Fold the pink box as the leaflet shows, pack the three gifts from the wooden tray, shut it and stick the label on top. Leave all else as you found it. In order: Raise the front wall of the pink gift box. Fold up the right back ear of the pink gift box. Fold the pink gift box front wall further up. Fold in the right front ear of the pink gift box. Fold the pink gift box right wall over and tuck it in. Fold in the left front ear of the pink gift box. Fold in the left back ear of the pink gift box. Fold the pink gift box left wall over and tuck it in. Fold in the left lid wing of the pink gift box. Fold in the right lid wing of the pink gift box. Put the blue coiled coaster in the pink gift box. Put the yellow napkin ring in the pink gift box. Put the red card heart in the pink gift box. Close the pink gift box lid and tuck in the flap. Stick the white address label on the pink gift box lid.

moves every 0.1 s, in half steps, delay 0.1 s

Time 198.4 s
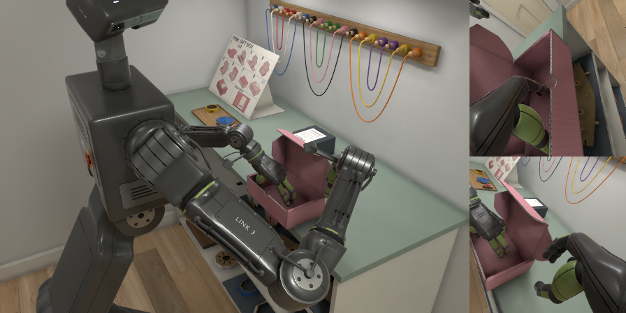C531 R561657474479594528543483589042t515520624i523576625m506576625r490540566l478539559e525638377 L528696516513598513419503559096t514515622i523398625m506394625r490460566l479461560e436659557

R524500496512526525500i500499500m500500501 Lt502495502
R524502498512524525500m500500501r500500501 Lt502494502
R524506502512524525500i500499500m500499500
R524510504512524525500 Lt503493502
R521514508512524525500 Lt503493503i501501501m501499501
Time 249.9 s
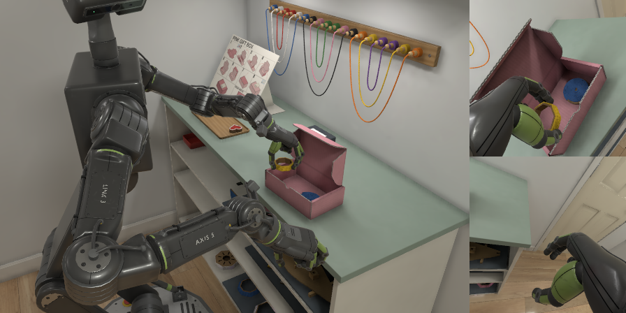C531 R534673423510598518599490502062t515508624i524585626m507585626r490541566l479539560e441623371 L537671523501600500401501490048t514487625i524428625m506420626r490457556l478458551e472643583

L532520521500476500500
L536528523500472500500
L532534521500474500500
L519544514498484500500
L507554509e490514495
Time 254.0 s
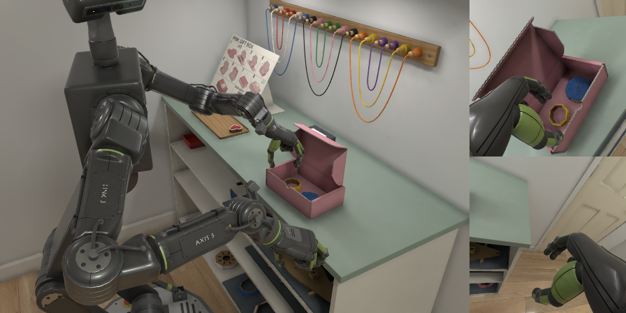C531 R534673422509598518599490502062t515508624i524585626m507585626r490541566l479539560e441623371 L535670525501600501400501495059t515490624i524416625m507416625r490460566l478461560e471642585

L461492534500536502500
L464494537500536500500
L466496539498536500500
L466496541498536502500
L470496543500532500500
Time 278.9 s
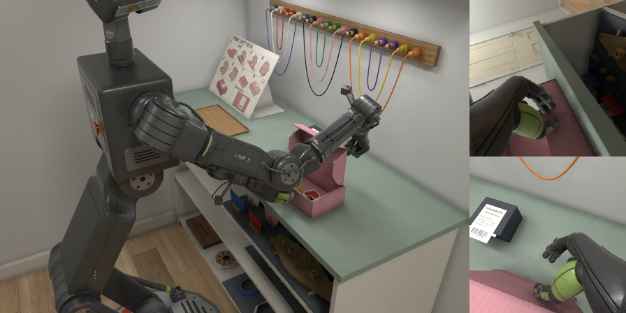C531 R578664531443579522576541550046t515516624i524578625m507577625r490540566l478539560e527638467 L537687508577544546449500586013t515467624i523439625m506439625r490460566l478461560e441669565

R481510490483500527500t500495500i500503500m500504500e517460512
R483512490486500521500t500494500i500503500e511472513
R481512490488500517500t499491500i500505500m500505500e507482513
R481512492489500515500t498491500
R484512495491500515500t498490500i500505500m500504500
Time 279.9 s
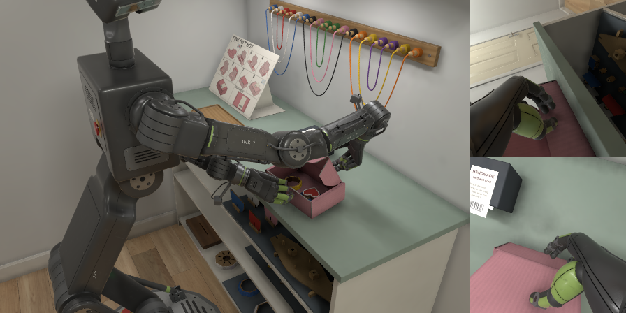C531 R570670526420559507557573538074t516500624i524588626m507589625r490540566l478539560e531627471 L536688508577544546449500586012t515467624i523439625m506440625r490460566l478461560e440669565

R487516493t497494500i500505500m499505500
R487516493t497497500i500504500 L502502504502498498500
R485514493t497497500i500504500m500504500 L504506504503498494500m500499501
R485514493505500494500t497500500 L504508504503498494500
R483516492507500489500t497502500 L504510504503498494500m500497502
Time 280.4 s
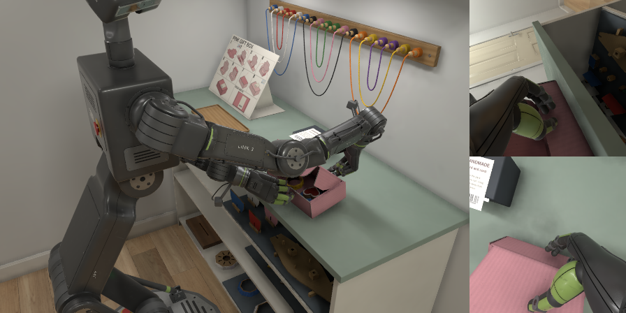C531 R567674524419559506557574537089t515491623i524595626m506595625r490540566l478539560e529632469 L537688508578542547448500586012t515467624i523439625m506441625r490460566l478461560e440670565

R483514492512500479500t497503501 L504506504502500496500
R481512490517500473500t498503501m499499500
R485506493512500483500t498503501
Rt498507501i500499500m500498500 L496498500m500496502
Rt499509501i499497500m500496500r500501498l501501498 L466496481500498500500
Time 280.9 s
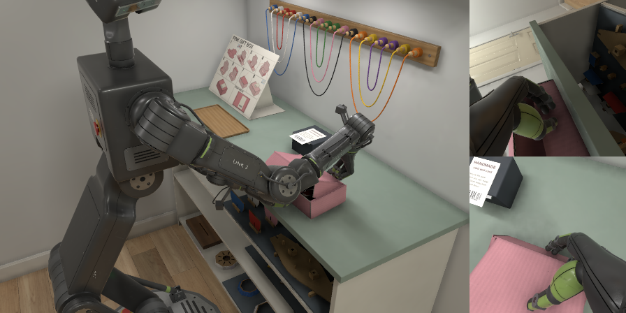C531 R565677522429569513567560544089t516493624i524596626m506598625r490540566l478539560e524645459 L537690508579539548448500586012t515467624i523439625m506440625r490460566l479461560e439670564

Rr500500497 L435494462
Rt499500499i500502500m500501500r500500501l500500501 L430484457495500506500m500501499
Rr500500502 L447470469493500513500
L473450485488500521500m500502499
Rt499499500 L494436497483498527500
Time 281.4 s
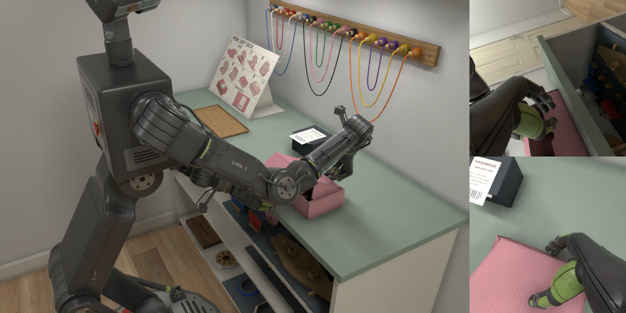C531 R564677522429569513567560544085t516497624i524597626m506596625r490540566l479539559e524645459 L524686500577544547448500585013t515467624i523439625m506438626r490460566l479461560e433673560

Rt498500500 L500430500481500530500
L498434500483500529500
Rt498502501 L496458500490500517500
Rt498503501
L498496502
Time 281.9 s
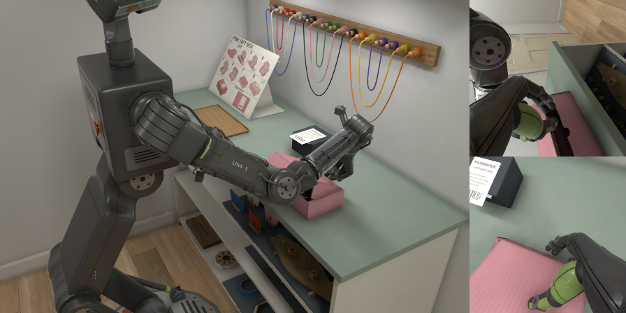C531 R564677522429569513567560544087t516495624i524597626m506597625r490540566l478539560e524645459 L523672499564567539448500585013t515467624i523439625m506439626r490460566l479461560e442670556

hold
Rt498503500 L503498506500500502500
L532490525495506510500
Rt498502500m500499500 L558484546490512517500
R498500500500502498500t499506501i500497500m500497500r500500499l500500499 L554496541491510513500
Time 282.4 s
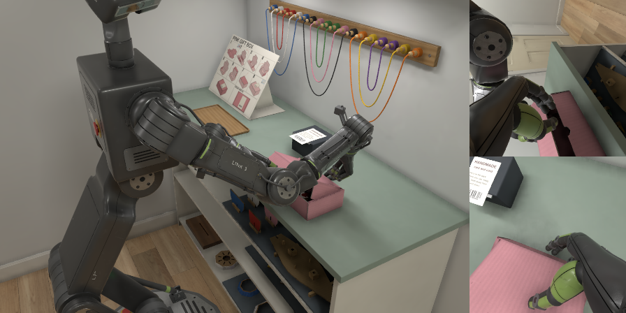C531 R564677522429569513567560544086t516496624i524597626m506597625r490540566l478539560e524645459 L526671501562569537449499586013t515467624i523439625m506439626r490460566l479461560e445669558

R496498496500504500500t499502500i500501500m500499500 L536514525
R495496491500506500500t500507501i500498500m500498500 L521518514500500500500
R495496491500506500500t500511501i500496501m500496500r500500497l501500497 L515512511
R495496493500504500500t499514501i500493501m500493500 L515508511
R496498496500504502500t498498499i500500499m500501500r500500501l500500501 L515508511
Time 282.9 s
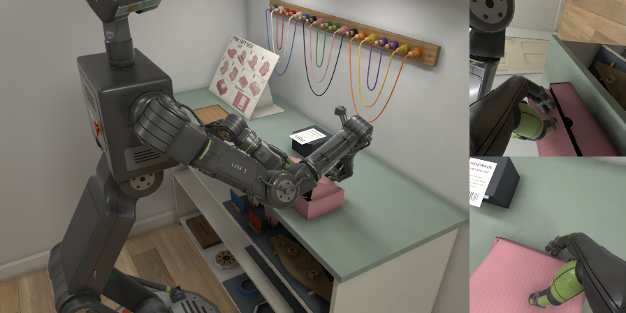C531 R564677521430569516568560541078t517501625i524595626m506594625r490540565l478539559e523647457 L536674507559574531453500588012t515467624i523439625m506440625r490460566l479461560e449665563

R498500498498504504500t497494499i500502499l500500502 L515508511
R498498500495502506500t497492498m499501500 L513508511m500499500
R498496502495500506500t498494499l500500501 L511508511
R498496502495500506500t499498500 L511508511
L503508506
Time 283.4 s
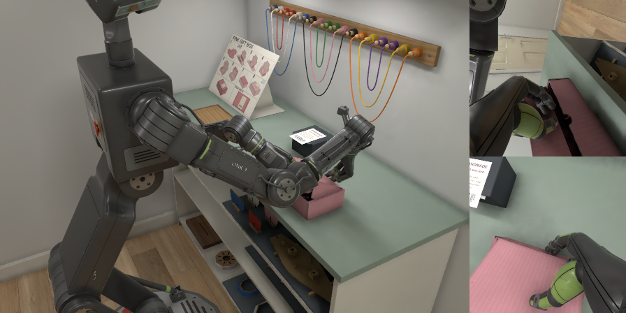C531 R564677520428567516567563538083t515498624i524594625m507596625r490540566l479539559e524645458 L539676509559574531453500588012t515467624i523439625m506441624r490460566l479461560e450664564

R496500500500500498500 L496504502
R494500499502500496500t500501500m499498501 L490502497m500498502
R494500499502500496500i500499500 L490500497m500498502
R492500497505500490500t501507501i500497500m500496500r500500499l501500499 L490500497
R490502497509500485500t501509502i500496501r500500497l501501498 L492500497m500497501
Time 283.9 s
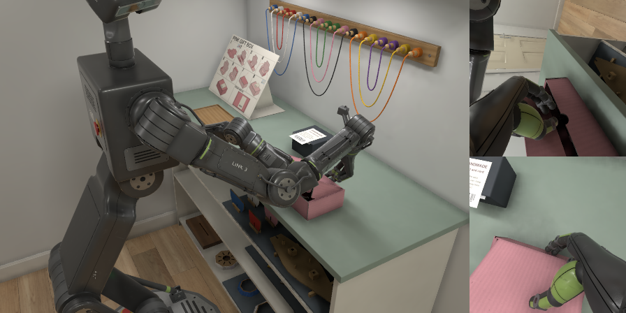C531 R564676520428567516567563539084t515496624i524594625m506596625r490540566l478539560e524646458 L539677510559574531453500588012t515467624i523439625m506440625r490460566l479461560e449665564

R490502497510500481500m500495500l501500497 L494498497
R490502499510500481500t500508501i500498500r500500497
R490504499510500479500r500500497l500500498
R490504499510500481500l500501498
R492504499507500489500r500501498 Lm499500500
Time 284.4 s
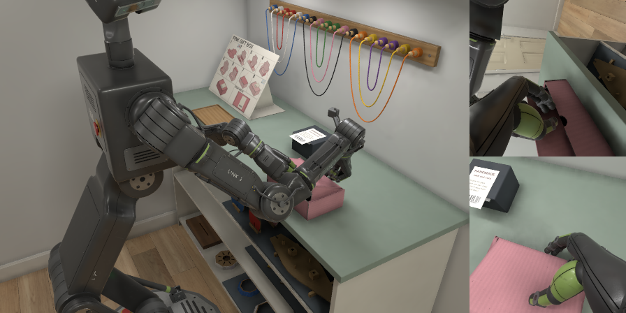C531 R563677519441577523577546544078t517500625i524590626m506594625r490540562l479539556e518653450 L538678509559574531453500588013t515467624i523439625m507438626r490460566l479461560e449665564

Rt499506500i500499500l500501499 Lm500501500
Rm500496500r500501499l500501499
Rt498505500m500497500r499501498 Lm500501500
Rt498503500i499500500m500498500r499501499 L496494502m499501500
Rt498502500r500500501l500499500 L469482487
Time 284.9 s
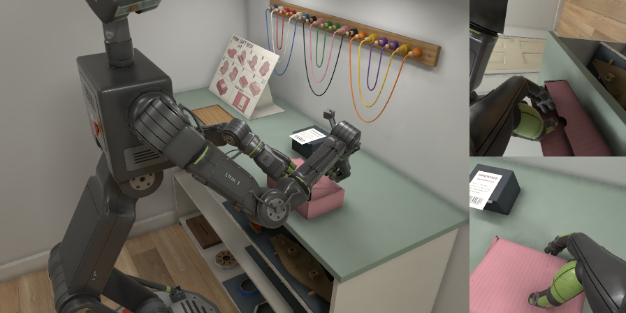C531 R563677519443578525578543545078t517500625i524590626m506594625r490541559l478541554e517654449 L538678509559575531453500588013t515467624i523439625m507438626r490460566l479461560e449665564

R494502501500500496500i500501500l501499501 L440468472m499502499
R492502499507500485500t498501500m500499500r500500502l501499502 L431456465500502500500
R490504497515502473500t498499500i501504500m500502500r500500503l501499504 L437454468
R490504495517502469500t499498500i500505500m500503500r500500503l500499504 L461470482
R490504497517500469500l500499503 Lm500499500
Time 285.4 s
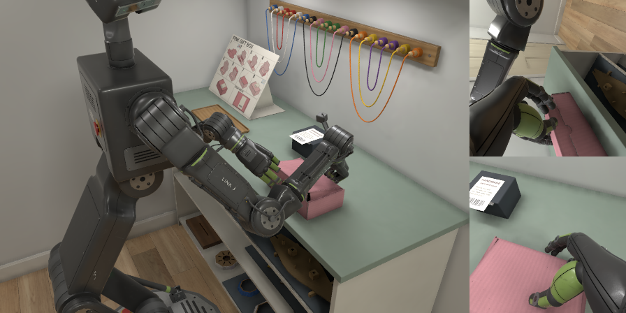C531 R562679519455583532584527547081t517498624i524594626m506595625r490541563l479539558e511659444 L524668501559574531454500589012t515467624i523439625m506440625r490460566l479461560e446668560

R492506499517500469500t498498500r500500502l500500502 L500498502500500500500
R492506499515500469500 L500498502
R494504499510500481500r500500502
Rt498500500r500499501
Rt497500500
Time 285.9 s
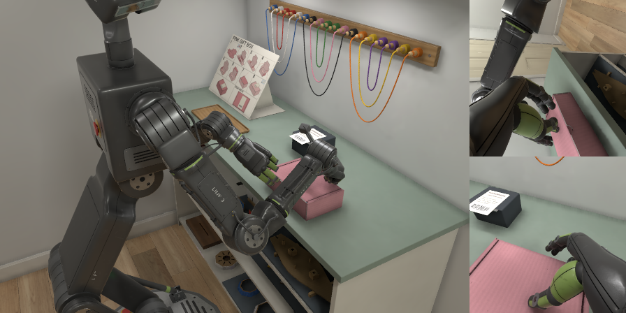C531 R562680519471586541587506549085t516497625i523596626m506596625r490541565l479539560e504664438 L524668501559574531454500589013t515467624i523439625m506439625r490460566l479461560e447668560

hold
hold
R501456492t496501500 L500496522491490491500
R504416482t497504500i500496500m500495500 L502494544481480484500t500501500
R507412467500492500500t501504500 L503494555478478482500
R509434451498484504500t502509500i500491500m500490500 L503494555478478482500i500499500m500499500
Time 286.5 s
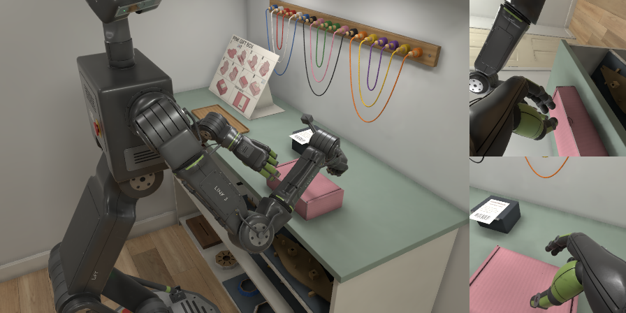C531 R563669516471586541587505550080t513499625i523594626m506594625r490540566l479539560e507662437 L524668507562573530446511583013t515467624i523439625m506439625r490460566l479461560e442670562

R513458431497476508500t501510500i500489500m500488500 L503496553478476482500
R512478417499470510500t501510500i500489500m500488500 L503496551478476482500
R513484409499466510500t500510500i500489500m500488500 L503494551480476482500
R512486417497468508500t500509500i500488500m500488500 L503494553480476482500t500501500i500499500
R505490450498480504500t500509500i500488500m500488500 L503494555478476480500
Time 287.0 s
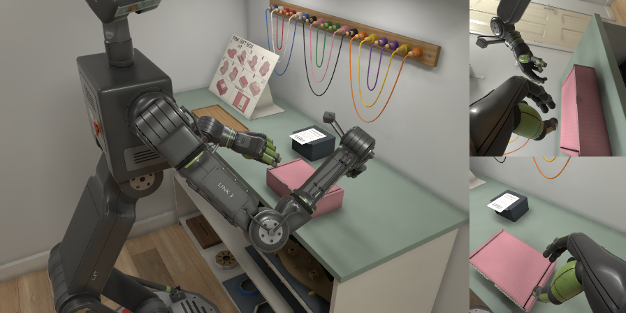C531 R567661494455584530570512570049t515513625i523578626m506576625r490540566l479539560e515652427 L526666521567568530433537565015t515468624i523439625m506438625r490460566l479461560e426674565

R499494486t500510500i500487500m500488500 L503496555480478480500m500499500
Rt500511500i500488500m500489500 L503496555480476482500
R498498502500500500500t500511500i500494500m500494500 L503494553478476482500t500501500i500499500
R498498502t500506499m500499499 L503494551478476482500e464508460
Rt501512497i499492498m500493498r500500499l500500499 L503496551480476482500m500499500e468506455
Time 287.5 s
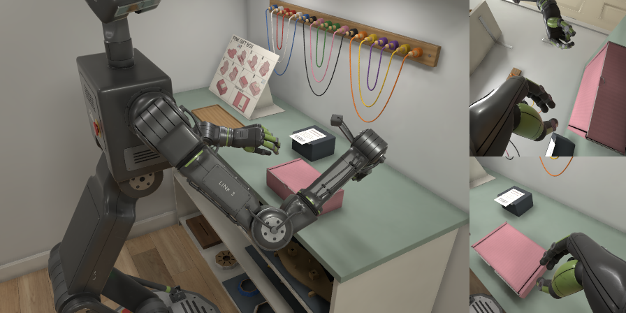C531 R567660490453584527566514574018t515528625i524562626m506561626r490540566l479539560e516649425 L527665536572562532430560539017t515469624i523437625m506437625r490460566l479461560e412677559

Rt500504500i500498500m500499500r500500501l501500500 L505496551480476482500e474504453
Rl501500500 L503494553480476482500e482502456
Rt500503499i500499499m500499499r499500500l501500500 L503494553480476480500e488502455
Rt500501500i500501500m500501500l499500500 L503496553478476482500t500501500i500499500e495500451
L505496555478478482500e502498456
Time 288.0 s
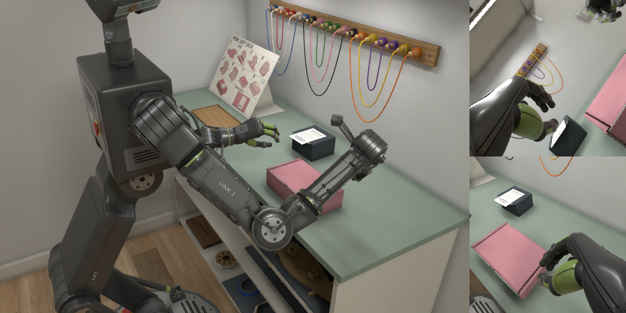C531 R567660491453584527566514574007t515535624i523558625m506558624r490540566l479539560e517649425 L529664550574556537437577510018t515470624i523437625m506436625r490460566l479461560e406678547

L506496559478476482500m500499500e510498463
Rr501500500l501500500 L510502559478476482500e517498465
Rl501500500 L513506557480476482500e525498472
L516512546481480484500e528500485
L521522536485484487500e529500509
